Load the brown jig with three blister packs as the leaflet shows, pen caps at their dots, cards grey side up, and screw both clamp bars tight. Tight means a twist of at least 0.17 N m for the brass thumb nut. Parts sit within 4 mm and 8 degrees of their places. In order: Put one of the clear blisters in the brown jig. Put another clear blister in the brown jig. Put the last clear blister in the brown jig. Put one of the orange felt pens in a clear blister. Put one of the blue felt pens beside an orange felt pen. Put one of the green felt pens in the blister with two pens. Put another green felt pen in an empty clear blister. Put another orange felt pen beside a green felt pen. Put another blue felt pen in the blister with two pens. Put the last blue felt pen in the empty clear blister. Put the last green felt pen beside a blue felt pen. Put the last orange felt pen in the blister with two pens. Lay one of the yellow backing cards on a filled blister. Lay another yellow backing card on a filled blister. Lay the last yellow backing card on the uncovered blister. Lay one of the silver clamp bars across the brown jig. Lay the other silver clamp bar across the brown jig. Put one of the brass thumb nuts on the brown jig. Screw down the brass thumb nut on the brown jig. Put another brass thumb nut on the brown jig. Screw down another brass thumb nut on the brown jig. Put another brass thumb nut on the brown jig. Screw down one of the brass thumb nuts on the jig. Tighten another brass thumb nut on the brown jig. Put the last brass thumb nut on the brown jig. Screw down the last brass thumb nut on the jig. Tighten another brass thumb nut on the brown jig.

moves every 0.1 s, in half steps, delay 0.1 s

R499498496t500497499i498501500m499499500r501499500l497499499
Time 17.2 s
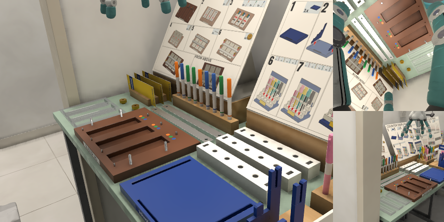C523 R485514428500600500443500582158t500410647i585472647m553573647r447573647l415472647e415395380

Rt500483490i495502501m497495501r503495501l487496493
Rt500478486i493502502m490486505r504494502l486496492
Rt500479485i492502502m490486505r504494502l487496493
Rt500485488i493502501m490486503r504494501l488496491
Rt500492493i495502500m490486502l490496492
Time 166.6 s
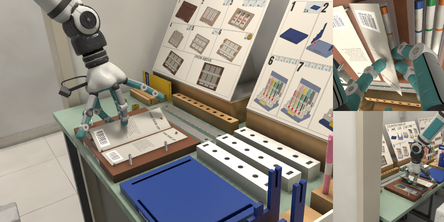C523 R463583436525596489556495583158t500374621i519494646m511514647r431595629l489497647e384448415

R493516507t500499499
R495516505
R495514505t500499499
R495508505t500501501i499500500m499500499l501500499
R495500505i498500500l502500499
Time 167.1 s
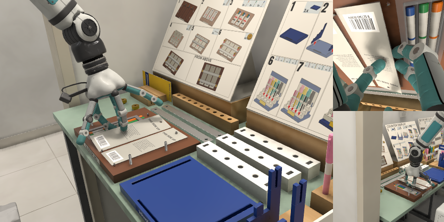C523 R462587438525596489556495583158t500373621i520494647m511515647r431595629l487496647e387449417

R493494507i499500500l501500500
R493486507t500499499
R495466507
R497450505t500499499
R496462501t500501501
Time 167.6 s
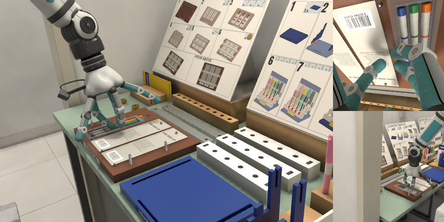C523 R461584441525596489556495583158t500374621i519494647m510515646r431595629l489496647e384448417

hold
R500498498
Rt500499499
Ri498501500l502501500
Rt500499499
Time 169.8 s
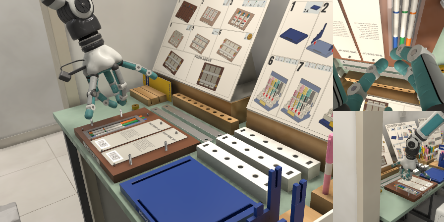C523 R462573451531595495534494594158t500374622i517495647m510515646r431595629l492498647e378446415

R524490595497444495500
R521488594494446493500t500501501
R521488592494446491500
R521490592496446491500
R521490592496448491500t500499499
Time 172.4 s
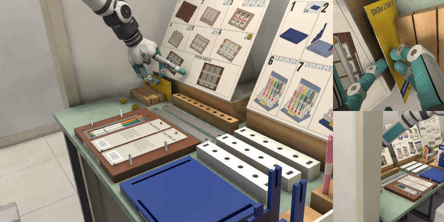C523 R485580514540589524427514567158t500374621i517495647m510515646r431595629l492498647e402463443

Rt500501501
R500500498
Rt500499499
hold
Rl504501497
Rt500501501l505501497
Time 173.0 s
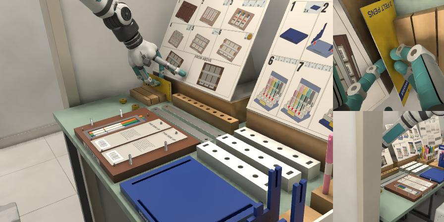C523 R485581514540589524427514567158t500374621i517495647m510515646r431595629l492498647e402463443

Rt500501501
Rm500500501
Rt500499499i500499500m500500501
Rl502501499
hold
Rt500501501i500498500m500499499
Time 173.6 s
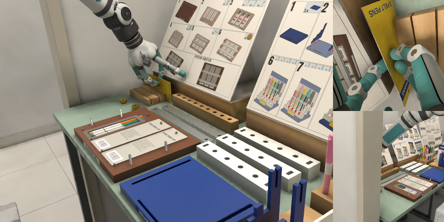C523 R485581514540589524427514567158t500374621i517495647m511515647r431595629l496499645e402463443

hold
Rm500500499
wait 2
R500490498
R500480498
R500472498
R496466493
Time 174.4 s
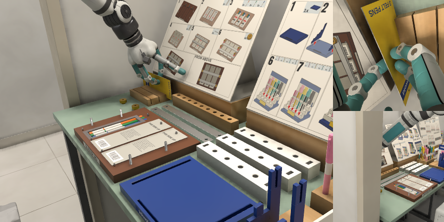C523 R485579514540589524427514567158t500375622i518494647m511515646r431595629l496499644e401462443

R477448476502508502500
R458436456505518505500
R453450432506532511500t500499498i500502499
R460476416505546515500t500499499i500502500
R465490409506554517500
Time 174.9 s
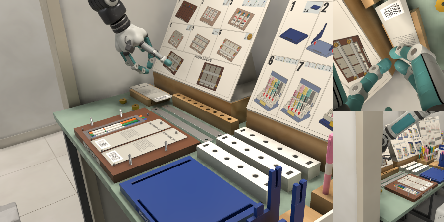C523 R477567503539590521440508579157t500377625i518494646m511515646r431595629l497499644e392454434

R467492409505556515500t500498498
R467492409505556515500t500499499
R469492408505556513500
R469494410504558511500
R468494413504558509500
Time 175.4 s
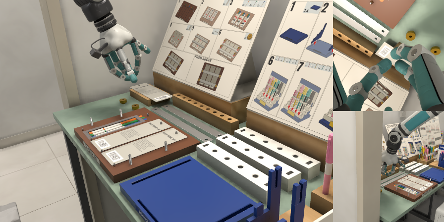C523 R468565479534594507486497599158t500374621i518495647m511515646r431595629l497499644e383448423

R468492413504558507500t500501501
R470492412502556508500
R470498414502556508500
R471508420499556506500t500499499
R479530437497548507500
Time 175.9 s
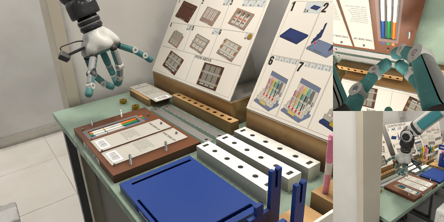C523 R460564456528596494539494592158t500375622i518495647m511515646r431595629l497499644e374445414

R487550456495536507500
R493550477495518505500t500501501
R496536493t500501501
R498518498
R500504498500500500500t500499499
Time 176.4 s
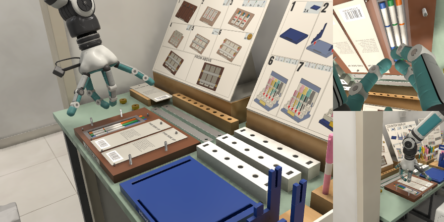C523 R456575448522597486558499582158t500374622i518495647m511515646r431595629l497499644e378446416

hold
hold
Rt500504504i502499500m501502500r501499501l498499501
Rt500509509r503496504
Ri505498502m503505502
Rt500509508i505498502m503505502r503496504l495498503
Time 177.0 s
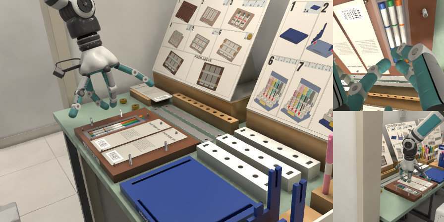C523 R457575448522596486558499581155t500379627i519494647m512516646r432593631l496499645e379447416

Rt500509507i505498502m503505502r503496504l495498503
Rt500508507i506498502m503505502r503496504l495498503
Rt500506505i506498502m504505502r503496504l494498503
Rt500507505i506498502m504505502r503496504l494498503
Rt500509506i506498502m504505502r503496504l494498503
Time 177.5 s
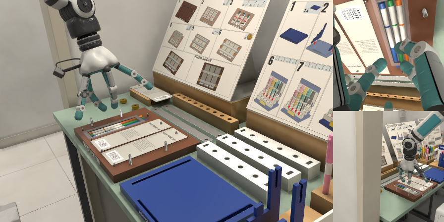C523 R457575448522596486558499582148t500391637i527491650m517524649r436588637l489496649e379447416

Rt500508505i506498502m504505502r503496504l494498503
Ri506498501m504505501r503496503l494498502
Ri506498501m504505501r503495503l494498502
R501498504m503504501r503496503
R506496538504494501500i505499501m503504501r503496503l495499502
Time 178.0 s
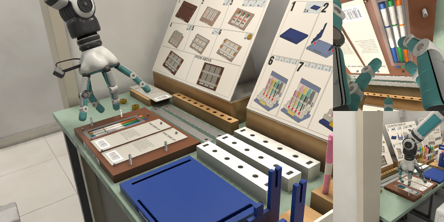C523 R457575449522596486558499582143t500400643i536488652m522531652r441581642l480493652e379447416

R511494575507488503500i505499501m503504501r503496503
R515492595509484502500i505498501m503504501l496499501
R516494597509484502500i505498500m503504500r503496502
R519496594509486502500i505498500m503504500r503496502
R523498593509488502500i505498500m503504500r503496502l498499500
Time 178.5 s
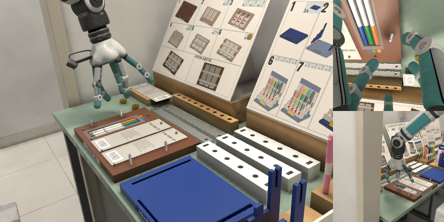C523 R460574470521597494548495587143t500400643i543486653m526536653r445576645l475492654e384449423

R527504592511490502500t500499500i505498501m503504501r503496502l497499501
R529510590511492504500i505498501m503504501r503496502
R530512588511492504500t500501500i505499500m503504500r503496502l497499500
R533512589511492502500t500499499i505499500m503504500r503496502l498499500
R532514587511492502500t500499499i505499500m503504500r503496502
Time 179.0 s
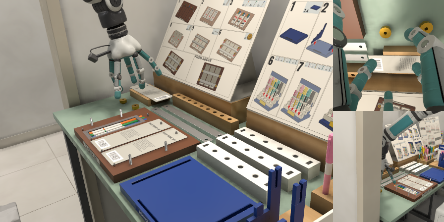C523 R468576496518598503541490591143t500400643i550484654m531542653r449570648l472491654e394456435

R533518583511492502500t500501500i505498500m503504500r503496502l496499501
R536528566508496500500t500501501i505498500m503504500r503496502
R538538545506498501500i505498500m503504500r502498501
R502500498500500500500i505498500m503504500r498507499l498499500
hold
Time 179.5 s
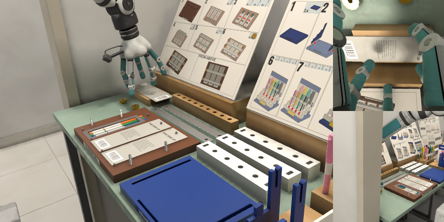C523 R474579511518598510537484591138t500400643i557481654m535548653r457556653l468490655e402463444

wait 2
R502500498
Rr498504499
R499500496
R497498495
R496496493
R496488493
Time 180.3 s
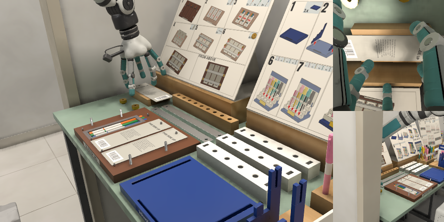C523 R474579511519598509537484591138t500400643i560480654m536550653r457555653l467489655e401463444

R495484495
R495488495
hold
hold
Rt500502501i505499498m503504498r498505498l495499500
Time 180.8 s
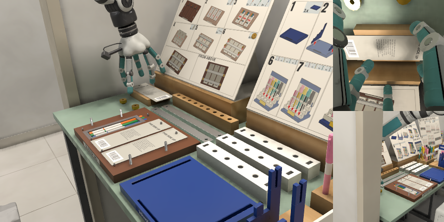C523 R473577510518598509537485591141t500400643i560480654m536550653r456558652l467489655e400462443

Rt500504501i517495497m510513497r504497500l493498499
Ri517495497m510514497r511486502l488496501
Ri517495496m510514496r511486502l486495501
Ri512496496m508511496r511486501l485495501
Rt500499500i510496496r511486500l488496500
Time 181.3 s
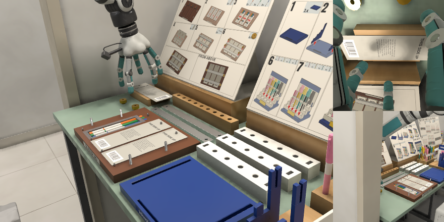C523 R473577510518598509537485591141t500404644i578475650m547565650r465548654l454485656e400462443

Ri509497495m503505498r510486499l490497499
Rt500501500r510486498l491497498
Rr510486497l491497498
Rr510486496l490497498
Rt500501500r510487495l489496497
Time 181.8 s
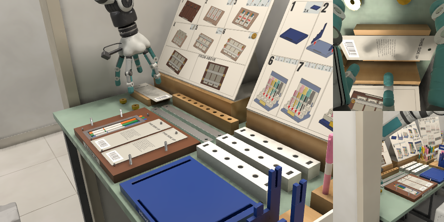C523 R473577510518598509537485591129t500405644i588471645m551571647r480528651l439480654e400462443

Rr509487494l489496497
Rr504495498l494498497
Rr506492497l488496496
Rr509488492l488496495
Rl489497496
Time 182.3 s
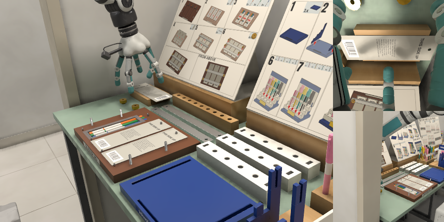C523 R473577510518598509537485591117t500405644i589471645m551571647r490513646l425475650e400462443

Rr508488491
Rr508489490
Rr507490490
Rr507490489
Rr507491488
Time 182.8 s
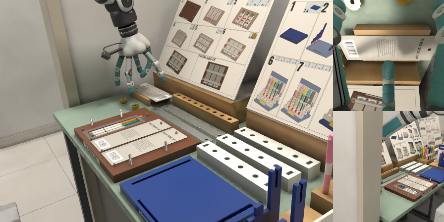C523 R473577510518598509537485591109t500405644i589471645m551571647r503496631l417473647e400462443

Rt500499500r506492488
Rr506492487
Rr505493487
Rr503495489
Rr501499494
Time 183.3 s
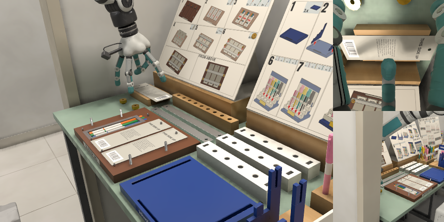C523 R473577510518598509537485591120t500404644i589471645m551571647r512484613l417473647e400462443

Rt500499500r501499493
Rr501499494
Rr500499494
Rr500500494
Rr500500495
Rr500501495
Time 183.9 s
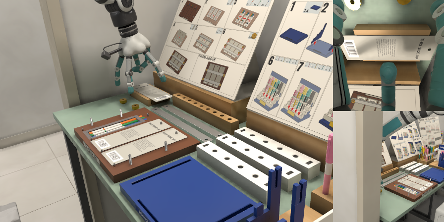C523 R473577510518598509537485591122t500403644i589471645m551571647r513482603l417473647e400462443

Rr500501495
Rr499501495
hold
hold
R509510506r500500499
R521524514500500502500
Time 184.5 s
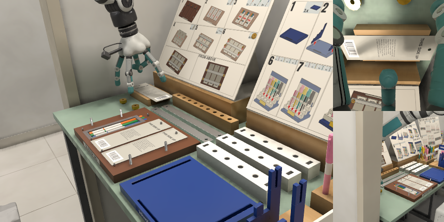C523 R473577510518598509537485591121t500403644i589471645m551571647r512483594l417473647e400462443

R524532518
R521528514502498502500
R514522507502498502500
R507518503
R502510502
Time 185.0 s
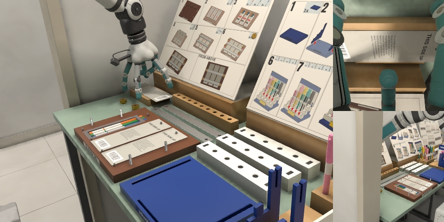C523 R479584514516598510537485592121t500403644i589471645m551571647r512483593l417473647e406468448

hold
hold
hold
hold
R504504499499500504500
R507510503497500507500
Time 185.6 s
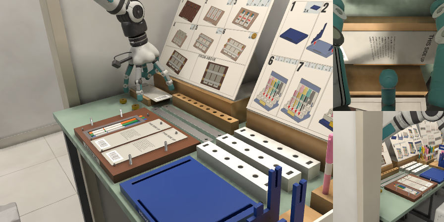C523 R479586515516598510537485592121t500403644i589471645m551571647r512483593l417473647e407469449

R507514503495500507500
R502512500
R500508498498500502500
R500506498
R497502496497500505500
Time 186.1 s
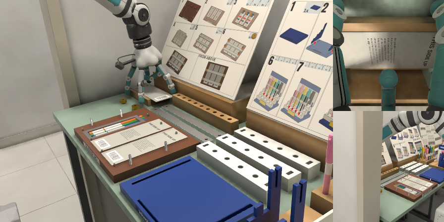C523 R480589515511599507538489592121t500403644i589471645m551571647r512483593l417473647e410473451

R495498495496500509500
R494496493494500511500
R494496493492500512500
R493494493494500509500
R493494495494500509500
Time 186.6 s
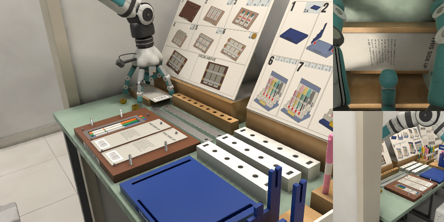C523 R479590514503600502538497592121t500403644i589471645m551571647r512483593l417473647e412476452

R493498493
R494500493
hold
R497496496
R497498496
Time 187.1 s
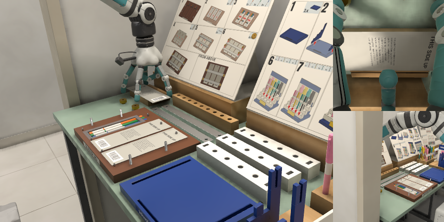C523 R477589513499600500538501592121t500403644i589471645m551571647r512483593l417473647e413477453

hold
hold
hold
Rt500509502i495502501
hold
Rt500509501i494502501
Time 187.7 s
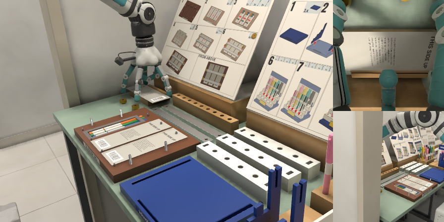C523 R477589513499600500538501592118t500408646i586472645m551571647r512483593l417473647e413477453

Rt500511501i494502501
Rt500512501i494502501
Rt500513500i494502501
Ri494501500
Ri495501500
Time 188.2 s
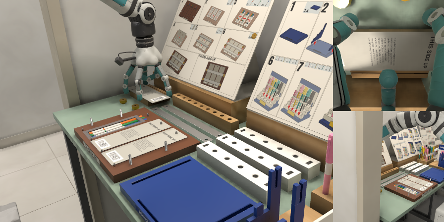C523 R477589513499600500538501592106t500426647i577475647m551571647r512483593l417473647e413477453

Ri496501500
hold
hold
Rt500498500
R500498498502500498500
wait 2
Rt500510501i495502501
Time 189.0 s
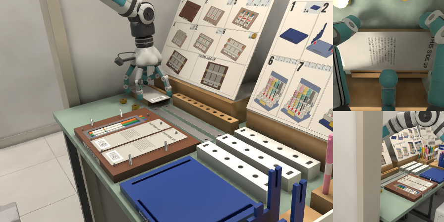C523 R477589513500600500538500592105t500427646i572476647m551571647r512483593l417473647e412476452

Ri494502501
Rt500509501i494502501
Rt500508500i495502501
Rt500509500i496501500m501500499l501498501
Rt500510500i497501500m503500499l503497501
Rt500510500i498501500m504499499
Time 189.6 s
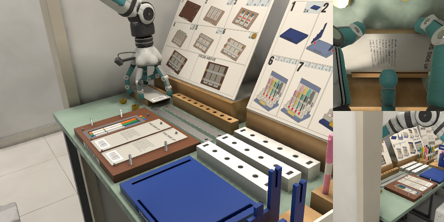C523 R477589513500600500538500592099t500436647i566479648m551572647r512483593l416474646e412476452

Rt500510499i498501500m503497500
R500500498502500500500t500509499m502496501
hold
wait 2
R500496498
R500492498
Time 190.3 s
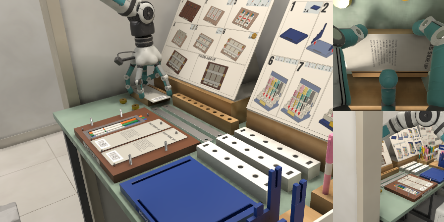C523 R477589513501600500539500592098t500440647i562480648m553572646r512483593l416474647e412476452

R498486498
R498482498t500494500i498500500m497501501l498501500
R500484498m497501500
Rt500495500m498501500
hold
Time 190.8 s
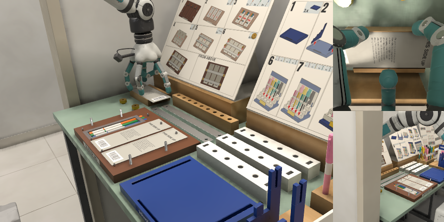C523 R477586513501600500538499592096t500441647i561480648m552571647r512483593l416472647e411475451

Rt500501500
Rt500492500i506498500
Rt500493500
Rt500494500
Rt500496500i506498499
Ri506498499
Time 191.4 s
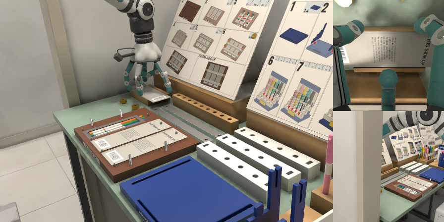C523 R477586513500600501538499592101t500433647i566478648m552571647r512483593l415473647e411475451

Rt500497500i506498499
Rt500498501
Rt500498501i503499500
Rt500498501
Rt500496500i502500500
Rt500496500i502500500
Rt500496500
Rt500496500i502499500
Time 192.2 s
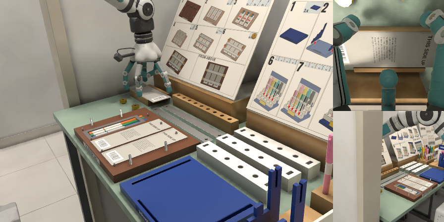C523 R477586513500600501538499592106t500425648i575476647m552571647r512483593l415473647e411475451

Rt500494499i502499500
Rt500496500i502499500
Rt500497500i502499500
Rt500498500i502499500
Rt500497500i502499500
Rt500496500
Rt500496500
Rt500496499
Rt500495499
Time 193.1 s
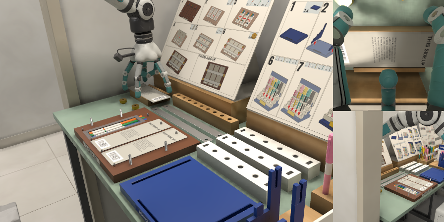C523 R477586513500600501538499592114t500414647i580474647m552571647r512483593l415473647e411475451

Rt500496499
Rt500498499
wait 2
R504502501
R509508504
R509514504
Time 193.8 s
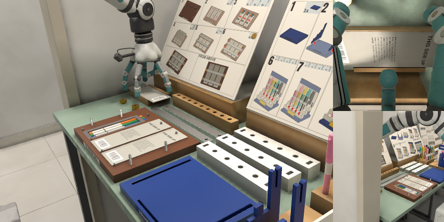C523 R477586514501600501538499592116t500410646i580474647m552571647r512483593l415473647e412475452

R504514501
R500514498
R499510496
R497504495
R495500495
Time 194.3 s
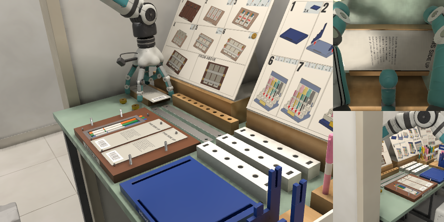C523 R479590514500600500538499592116t500410646i580474647m552571647r512483593l415473647e413478453

R493496495
R493496493
R493498493
hold
R497498496
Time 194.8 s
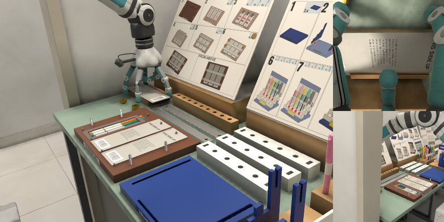C523 R477590513501600501538499592116t500410646i580474647m552571647r512483593l415473647e412476452

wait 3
Rt500505501i496502501
hold
Rt500505501i496502501
Rt500505501i497501501
Rt500505501
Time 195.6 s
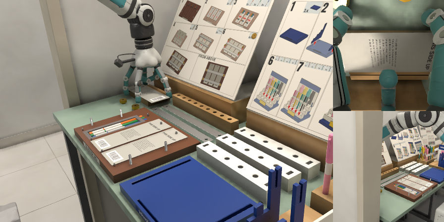C523 R477590513500600501538499592113t500415647i576475648m552571647r512483593l415473647e412476452

Rt500505501i498500500
Rt500504500
Rt500504500i499500500
Rt500504500i498501500
Rt500504500
Rt500504500
Rt500504500i498501500
